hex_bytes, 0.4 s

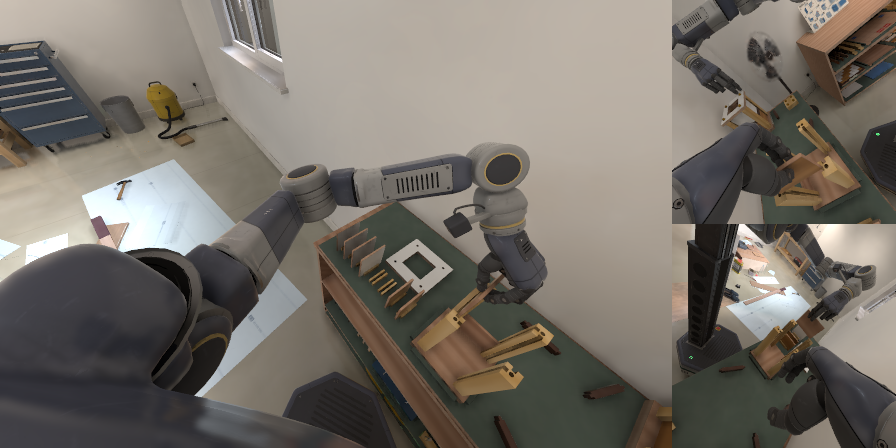R 559 366 -58, 0 100 -1, -84 0 55, 44, tips 15 17 124, 24 76 125, 6 76 125, -10 40 66, -21 39 59. L 284 403 177, 0 100 0, -58 0 81, 2, tips 15 -39 124, 24 -55 125, 6 -55 125, -10 -42 56, -22 -41 51. Base. Camera 753, 0 76 65, 100 0 0

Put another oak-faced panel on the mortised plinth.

8008008008008008008A38008008008008008008008008008008008008008008007F77F38728017CD802FFF800800800800800800800800800800800800800800800800800800
